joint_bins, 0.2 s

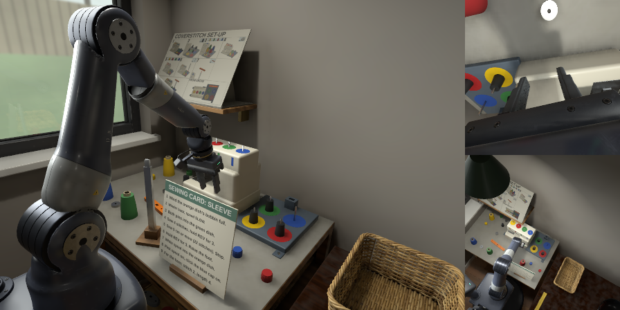R joints -8 26 98 -5 42 4, 503 54 126, 24 -2 -97, -13 99 -5, 48. Torso joints 421. Base. Camera -62 -491 520, 73 59 -33, 64 -77 4

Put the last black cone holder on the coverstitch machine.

104 133 122 118 130 161 111 128 128 128 128
